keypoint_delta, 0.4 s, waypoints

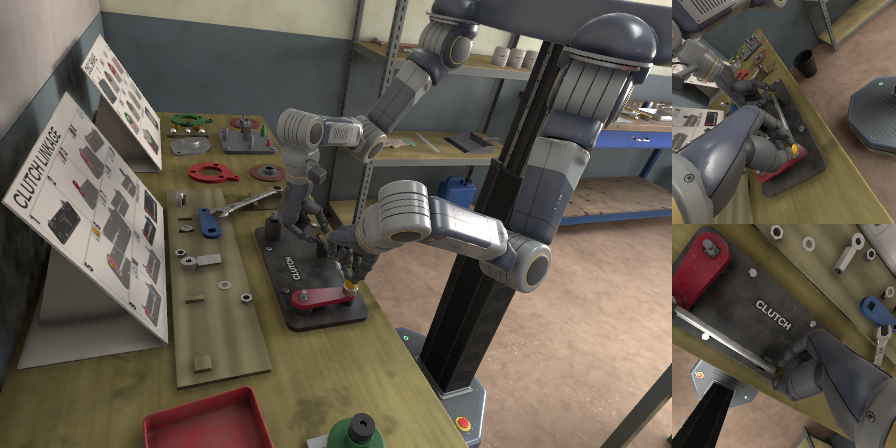R 30 484 756, 64 73 24, -69 68 -26, 7, tips 18 29 125, 20 57 126, 6 45 63, -10 43 56, -22 42 51. L 102 457 587, -1 100 2, 35 2 -94, 0, tips 15 -41 123, 24 -55 126, 6 -53 122, -10 -41 60, -22 -41 54. Base. Camera 527, 8 51 85, 99 -15 0

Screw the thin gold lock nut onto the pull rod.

R499502498505496502499502499t500497500i500503500m500499500r500500500l501499500 L499508500502500495499500504t501497500i499504499m500497503r500500500l500500500 B500500500
